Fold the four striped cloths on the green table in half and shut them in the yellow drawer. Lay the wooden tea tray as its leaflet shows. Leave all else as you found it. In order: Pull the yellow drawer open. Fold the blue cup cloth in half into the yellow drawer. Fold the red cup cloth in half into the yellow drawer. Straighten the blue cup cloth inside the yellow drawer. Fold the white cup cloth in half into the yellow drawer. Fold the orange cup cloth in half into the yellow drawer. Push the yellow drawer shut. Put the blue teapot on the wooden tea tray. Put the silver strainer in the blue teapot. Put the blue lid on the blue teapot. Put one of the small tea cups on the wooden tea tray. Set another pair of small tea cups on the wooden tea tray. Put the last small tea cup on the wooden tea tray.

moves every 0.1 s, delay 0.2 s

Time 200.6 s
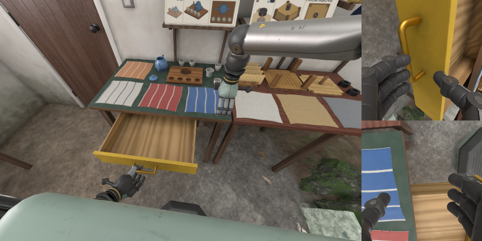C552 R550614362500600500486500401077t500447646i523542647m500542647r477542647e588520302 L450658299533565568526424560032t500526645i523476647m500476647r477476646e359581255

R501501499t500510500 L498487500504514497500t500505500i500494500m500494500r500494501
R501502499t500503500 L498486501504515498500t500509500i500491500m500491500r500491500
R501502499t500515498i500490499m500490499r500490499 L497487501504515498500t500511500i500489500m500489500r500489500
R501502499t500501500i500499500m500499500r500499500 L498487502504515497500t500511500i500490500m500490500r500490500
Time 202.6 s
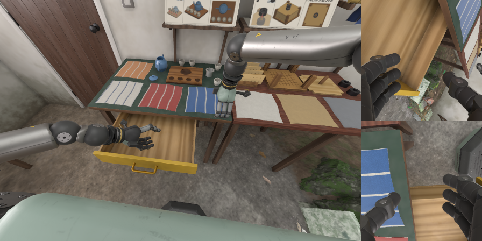C552 R550620362500600500486500401059t500460645i523538647m500538647r477538647e588523303 L468632334568564536557424530059t500539645i523462647m500462647r477462647e357563267

R500502499 L523495522494497506500e528525543
R500502498 L520495517493493507500
R501502498 L519496514492490507500
R501502499 L519496514491488507500
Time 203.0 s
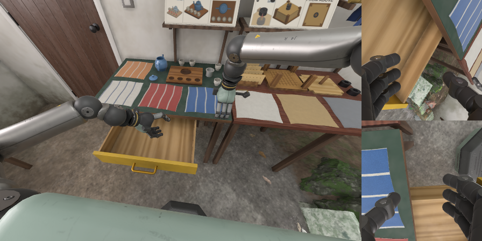C552 R550621362500600500486500401059t500460645i523538647m500538647r477538647e588524303 L478630346562572532562431537059t500539645i523462647m500462647r477462647e368579284

R501503499 L518496514491488507500
R501503499 L518496513491488507500e539494542
R501502498 L518496512491488507500e538484540
R501501498 L517496512491488507500e538479537
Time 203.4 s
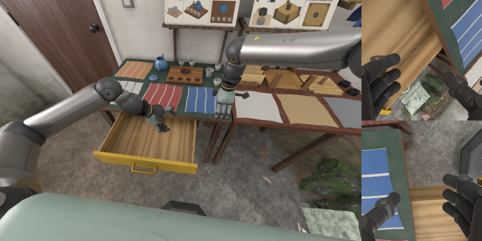C552 R550623362500600500486500401059t500460645i523538647m500538647r477538647e588525303 L486628353548582531560443556059t500539645i523462647m500462647r477462647e383583301

R500501498 L516497511491488507500e538477533
R500502499 L516497510492488507500e536478528
R500502499 L516496510492489506500e537475525
R500502499 L515497509492489506500e534473521
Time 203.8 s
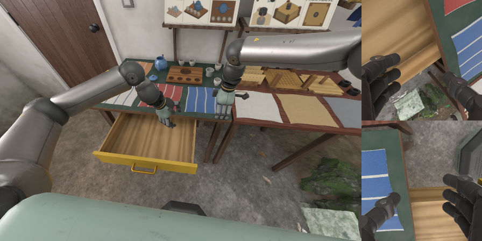C552 R550624362500600500486500401059t500460645i523538647m500538647r477538647e588525303 L493627358534590527554458573059t500539645i523462647m500462647r477462647e399575317

R500502499 L514497508492489506500e534472518
R500501499 L514497507493490506500e533470515
R501501498 L513498506493490506500e533471512
R500501498 L512498505493490505500e532476509
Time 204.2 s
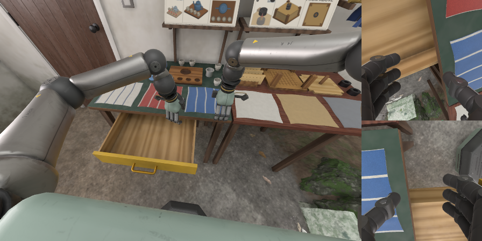C552 R550625362500600500486500401059t500460645i523538647m500538647r477538647e588526303 L500627363520596520543473586059t500539645i523462647m500462647r477462647e417560327

R500501499e497502502 L512498504493491505500e533480507
R500502499 L511498503493492505500e532482506
R500501499 L511498502494492505500e531482504
R500501499 L510499501495491504500e531484501
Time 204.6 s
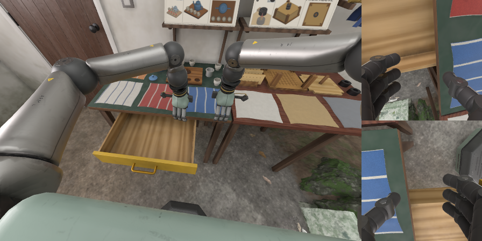C552 R550626362500600500486500401059t500460645i523538647m500538647r477538647e588526304 L505627365510599511532486594059t500539645i523462647m500462647r477462647e431551330

R500501499 L509499501495492504500e529485500
R500501498 L508498500494493504500e530488499
R499499499 L509497500495493504500e529488498
R499502498 L507500499496494503500e527494498
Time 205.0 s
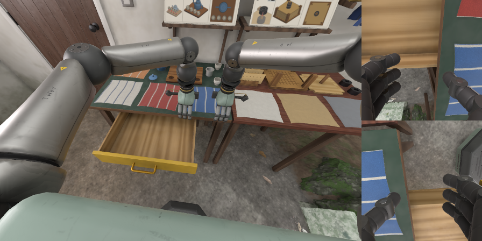C552 R550626362500600500486500401059t500460645i523538647m500538647r477538647e587527303 L508626365504600505522495597059t500539645i523462647m500462647r477462647e440545330

L504499499498496502500
L500499499
L499499499500500500500
hold
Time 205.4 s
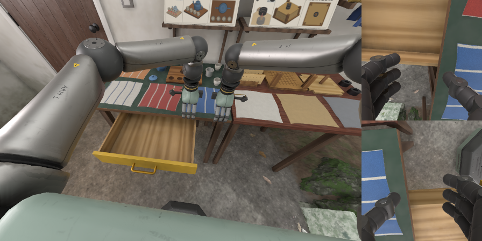C552 R549627362500600500486500401059t500460645i523538647m500538647r477538647e587527304 L511626365499600500515501599059t500539645i523462647m500462647r477462647e449541329

R500499499
hold
R500499500
hold
hold
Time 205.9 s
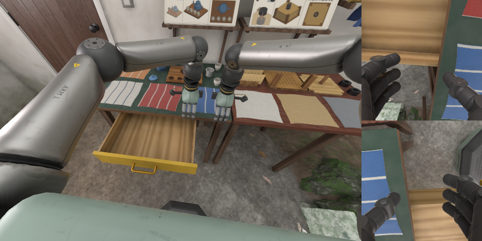C552 R550627362500600500486500401059t500460645i523538647m500538647r477538647e587527304 L511626365499600500515501599059t500539645i523462647m500462647r477462647e450541329

hold
B503500500
B510499500
L499500499 B519498500
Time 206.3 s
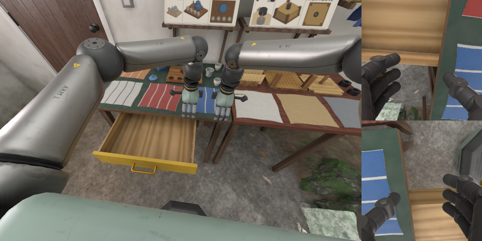C552 R550627362500600500486500401059t500460645i523538647m500538647r477538647e587527304 L511626365499600500515501599059t500539645i523462647m500462647r477462647e450541329

B529496500
B537496500
R500501501 B542495500
B546495499
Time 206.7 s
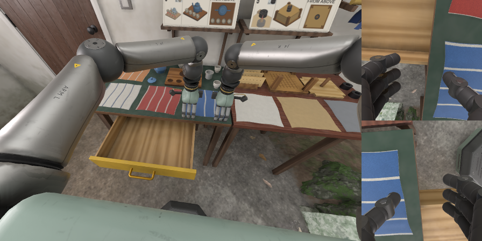C552 R550627363500600500486500401059t500460645i523538647m500538647r477538647e587527303 L511626366499600500515500599059t500539645i523462647m500462647r477462647e450541328

B547494499
B547495500
B544495500
B540495500
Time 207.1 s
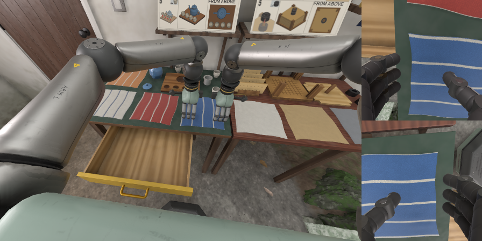C552 R549627362500600500486500401059t500460645i523538647m500538647r477538647e586527301 L511626365499600500515501599059t500539645i523462647m500462647r477462647e449541327

B532496500
B524497500
B515498500
hold
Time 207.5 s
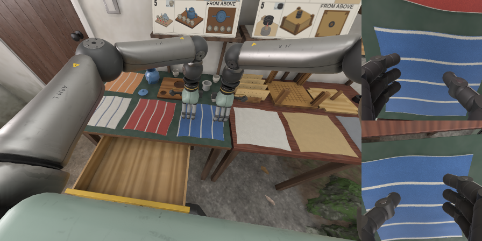C552 R549627362500600499486499401059t500460645i523538647m500538647r477538647e587527301 L510626364499600499515501599059t500539645i523462647m500462647r477462647e449541327

hold
R499499498 L499499498 B500500500
R499503500 L498504501
R500509503 L498510504e504502500
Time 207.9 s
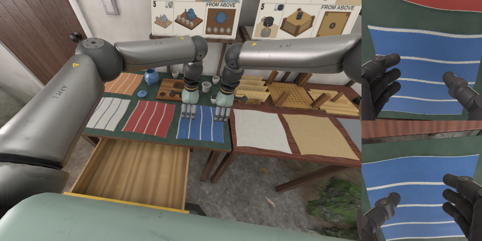C552 R549627362500600500486500401059t500460645i523538647m500538647r477538647e588527304 L511626365499600500515500599059t500539645i523462647m500462647r477462647e449541329

R500512503 L497512505e503498499
R498511501 L497511504e503497499
R498512500 L497513502501499499500e503500500
R498513500501500500500 L498514502e504501500
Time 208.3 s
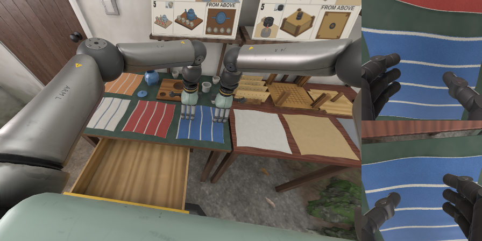C552 R549631363500600499486499401059t500460645i523538647m500538647r477538647e586529304 L510630366499600499515501599059t500539645i523462647m500462647r477462647e450541329

R499515500 L498516501e505500499
R500515500 L499515501
R500513499 L500514500
R499511499 L500514499
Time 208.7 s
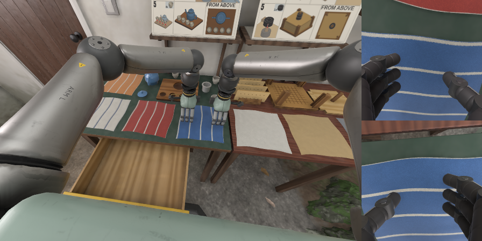C552 R549637364500600500486500401059t500460645i523538647m500538647r477538647e586532306 L509636368500600500514500599059t500539645i523462647m500462647r477462647e451540329

R500511499 L499512498
R500509499 L499509499
R500504499 L499505499
hold
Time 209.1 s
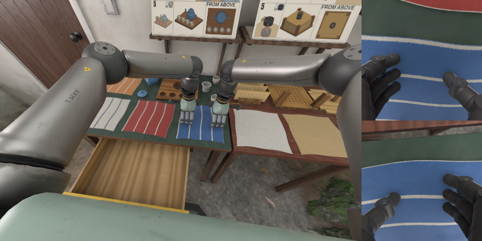C552 R549642364500600500486500401059t500460645i523538647m500538647r477538647e585536307 L509642368500600500514500599059t500539645i523462647m500462647r477462647e452543329

hold
hold
hold
R499501499 L500501499
R499502499 L500502499
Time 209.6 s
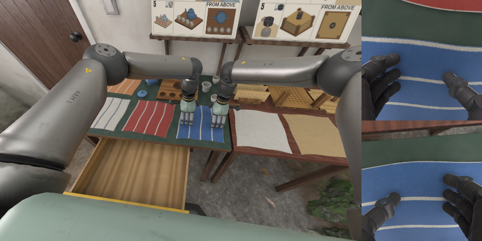C552 R549643364500600500486500401059t500460645i523538647m500538647r477538647e585537307 L509643368500600500514500599059t500539645i523462647m500462647r477462647e452544329

R500502499 L500502499
R500502499 L499502499
R500503498 L499502499
R499503498 L499502499
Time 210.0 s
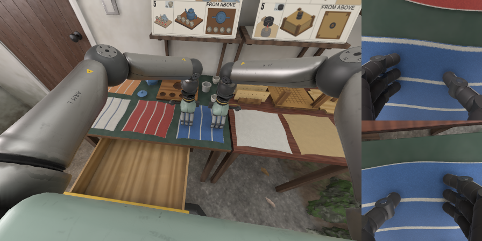C552 R549644364500600500486500401059t500460645i523538647m500538647r477538647e585537307 L509644368500600500514500599059t500539645i523462647m500462647r477462647e452545329

L499502499
Rt500502500i500499500m500499500r500499500 L499503499t500498500i500502500m500502500r500502500
Rt500503500 L499503499t500496500
Rt500508500i500496500m500496500r500496500 L499503499t500498500i500501500
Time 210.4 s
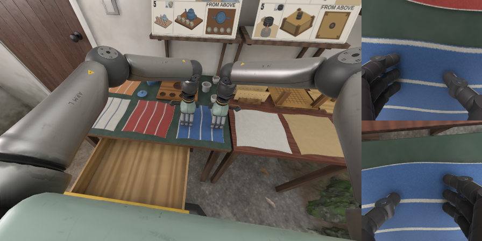C552 R549645364500600500486500401059t500460645i523537647m500537647r477537647e585538308 L509645368500600500514500599060t500539645i523462647m500462647r477462647e452545330

Rt500502500i500497500m500497500r500497500 Lm500501500r500501500
R500503500t500506500i500497500m500497500r500497500 Lt500491498i500505499m500506499r500505499
Rt500511498i500493499m500493499r500493499 Lt500484497i500509499m500509499r500509499
R500502500t500515497i500491499m500491499r500491499 Lt500477494i500513498m500514498r500513498
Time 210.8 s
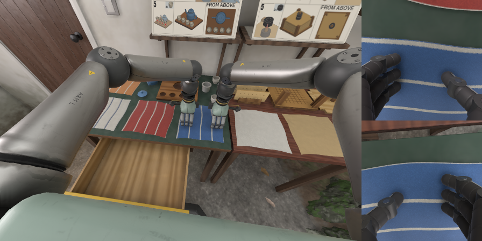C552 R549645364500600500486500401053t500465645i523535646m500535647r477535646e585538308 L509646368500600499514501599057t500537645i523463647m500463647r477463647e452546330

Rt500519495i500487498m500487498r500488498 Lt500476492i500516497m500517497r500515497
Rt500515496i500488498m500488498r500489498 Lt500506502i500499501m500499501r500499501
Rt500492502i500498501m500500501r500501501 Lt500507504i500497502m500499501r500498502
Rt500487504m500505502 Lt500516505i500494502m500497502r500494502
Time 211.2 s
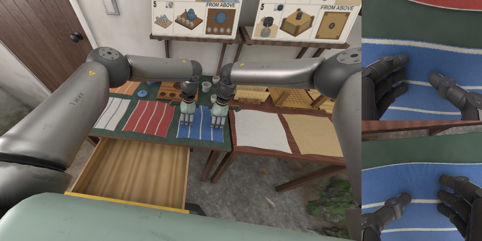C552 R549645364500600499486499401030t500479642i523531646m500527645r477527645e585538308 L509646368500600499514501599025t500515640i523476644m500473645r477476644e453546330

R500499499500500500500i500501502 L500500498500500500500t500510502i500496501r500496501
Rm500505501r500504501 Li500495501r500496501
Rm500505501r500504501 Lt500505501r500496501
Rt500496501 Li500496501m500498501r500496501
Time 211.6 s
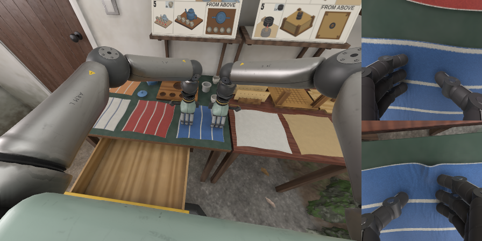C552 R549645364500600499485499401038t500472644i523529646m500528646r477528646e584538308 L509646368500600500514500599040t500529644i523472646m500471646r477472646e453546329

Rt500496501 Li500496501r500496501
Ri500501501m500503500 Lr500495501
Ri500500501m500502500r500501501 L499501498t500499499i500499500m500500501r500499500
R500502499499500500500m500501500r500501500 L499502498499500500500t500499499r500499500
Rm500499500 L499502498498500500500t500499500i500500501
R500502499498500500500i500501500m500498500 L500503498498500500500m500499500
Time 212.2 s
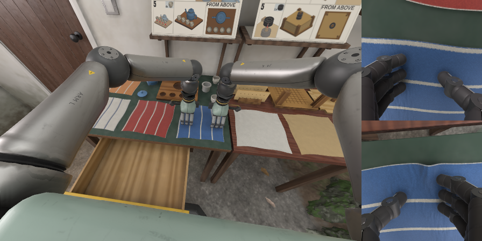C552 R549645363500600499486499401044t500469645i523529647m500531647r477530647e585538308 L509645368500600500514500599043t500532645i523470646m500471647r477470647e452546330

R500503499r500499500 L500503499m500499500r500501500
Rm500498500 L500503498499500500500
hold
hold
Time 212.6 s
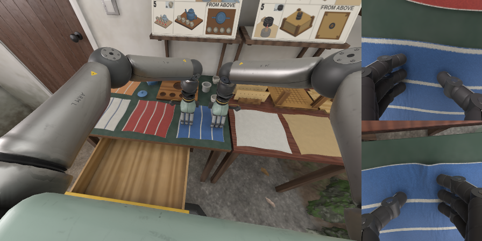C552 R549645364500600498486498401043t500470645i523529647m500530647r477530647e584538309 L509646369500600498514502599042t500531645i523470647m500471647r477470647e454546330

hold
Li500500499
R500502499t500500501i500498500m500498500r500498500 Lt500498500i500502499m500502499r500502500
Rt500503499i500497499 Lt500496499i500503499m500503499
Rt500509498i500494499m500495499r500495499 Lt500489498i500507499m500506499r500506499
R500503498t500514496i500491498m500493498r500493498 Lt500483495i500509498m500509498r500508498
Rt500515496i500492498m500492498r500492498 L499503497t500479493i500511497m500511497r500511497
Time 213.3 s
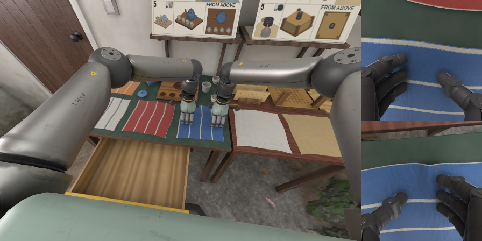C552 R549645364500600498486498401039t500471645i523528647m500528647r477528647e584538308 L509646369500600498514502599040t500530644i523472646m500473646r477472647e454546330

Rt500518495i500491498m500491498r500491498 Lt500478492i500512497m500511497r500511497
Rt500512497m500494499r500494499 L499502498t500488497i500509499m500507499r500508499
R500501499t500504500i500496500m500497500r500497500 Lt500498502i500504501m500503501r500503501
R500502500t500498502 L500502499t500504504m500500502
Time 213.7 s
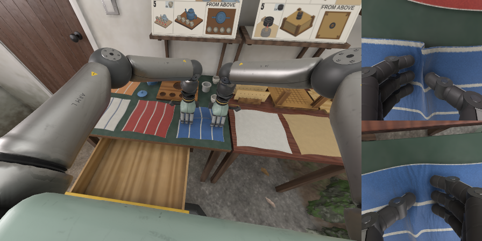C552 R549645363500600497486497401017t500485641i523519645m500519645r477520645e583539308 L509646368500600497514503599009t500511638i523483644m500484643r477483644e454546329

Rt500495503i500499501m500500501r500500501 Lt500506504
R500503500t500495503 L500503500t500505503i500501501r500499501
Rt500495502i500500501m500501501 Lt500505502
Rt500495502m500501501r500501501 Lt500504502i500500501m500498501
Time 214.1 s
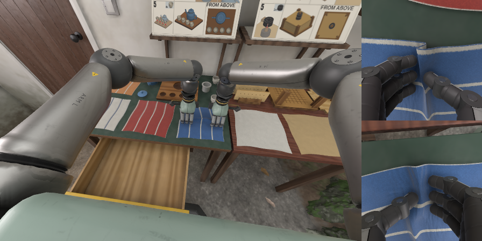C552 R549645364500600497486497401014t500486642i523518645m500518645r477518645e583539309 L509646368500600497514503599009t500512642i523484645m500486645r477485645e454547330

R500503500t500494502i500502501m500502501r500502501 Lt500505501i500498501m500497501r500497501
Rt500492502i500504501m500504501r500504501 Lt500508502i500495501m500493501r500494501
Rt500490502i500505501m500505501r500505501 Lt500510503i500493502m500492502r500492502
Rt500490503i500506501m500506501 Lt500510503i500493502m500491502r500492502
Rt500489503m500506501r500505501 Lt500511503i500492502m500492502r500492502
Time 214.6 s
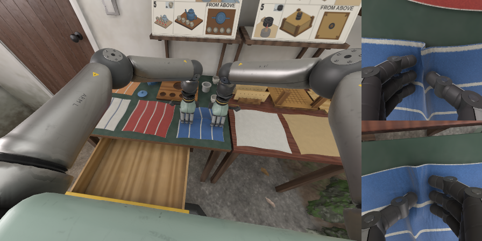C552 R549645364500600497486497401015t500485642i523518645m500518645r477518645e583539309 L509646369500600497514503599013t500515643i523483645m500485645r477484645e454547330

R499502499t500488504i500506502m500506502r500506502 Lt500512503i500492502m500492502r500492502
Rt500487504i500506502m500506502 L499503498t500513503i500492502m500492502r500492502
Rt500487504r500505502 Lt500513503i500492502
R500503499t500487503i500504501m500504501 Lt500512502m500494501r500494501
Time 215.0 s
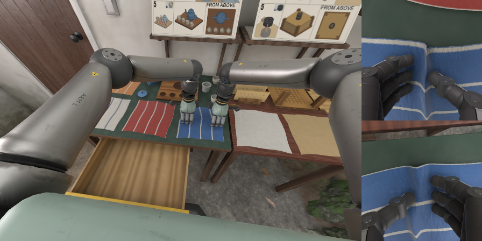C552 R549645364500600497485497401022t500481643i523521646m500521646r477521646e583539309 L509646369500600497514503599022t500519643i523480646m500480646r477480646e454547330

Rt500494502i500499500m500499500r500500501 Lt500504502i500499501m500500501r500500501
R500503500t500494502r500499500 L500503499t500497500i500502500m500502500r500502500
Rt500500501r500498499 Lt500489497i500506498m500507498r500507498
Rt500505499i500496499m500496499r500496499 Lt500482494i500509498m500510497r500510497
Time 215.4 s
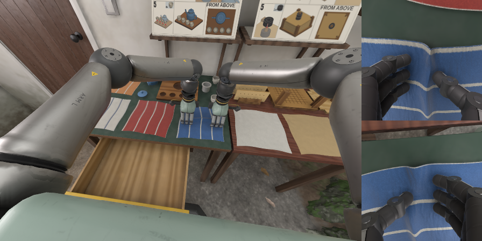C552 R549645364500600497486497401027t500479644i523523647m500524647r477523647e583539309 L509646369500600497514503599031t500524645i523477647m500476647r477476647e454546330

R500502500t500509497i500494498m500494498r500494498 Lt500477491i500512496m500513496r500513496
Rt500515494i500490497m500490497r500491497 Lt500481492i500511497m500511497r500511497
R500502498t500520491i500488496m500488496r500489496 L499502500t500487495i500511498m500509498r500509498
Rt500521490i500487496m500487496r500488496 L499501499t500494499i500508499
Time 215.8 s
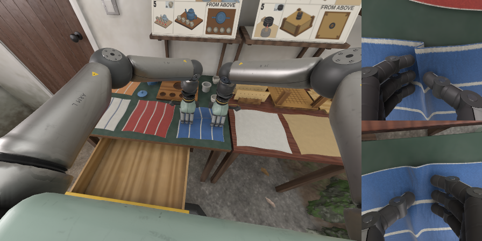C552 R549645364500600497485497401019t500483643i523520646m500520646r477519646e583539309 L509646368500600497514503599004t500508639i523483645m500486644r477486644e454546330

R500501499t500514494i500489497r500491498 L499502499t500500502i500504500m500504500r500501501
R500501500t500506499i500495499m500494499r500496500 Lt500503503i500500502m500503501r500498502
R500502499t500501502i500500502m500495500r500500502 Lt500505504i500498502m500502501r500497502
Rt500497503i500503502m500496500r500502502 Lt500506504i500498502
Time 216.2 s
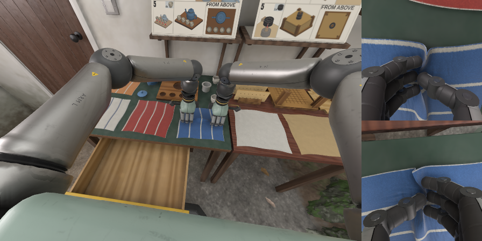C552 R549645363500600497486497401000t500497638i523508642m500514644r477508642e583539308 L509646368500600497514503599000t500503639i523491643m500487644r477492643e454547329

R500503499t500495504m500497501r500503502 Lt500506503r500498501
Rt500495504i500503502 Lt500505502i500497501m500501501
Rt500495503m500498501 Lm500500501r500498501
Rt500495502i500503501m500500501r500503501 Lt500504501i500496501m500499501
